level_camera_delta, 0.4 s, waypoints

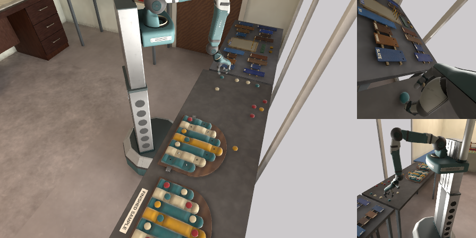R 333 949 1302, 0 100 0, 98 0 20, 22, tips 15 21 124, 15 73 125, 7 44 74. Base. Camera 997, 2 74 67, 100 -2 0

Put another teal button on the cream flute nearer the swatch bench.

R500512502500500500499t500500500i500500500m500500500
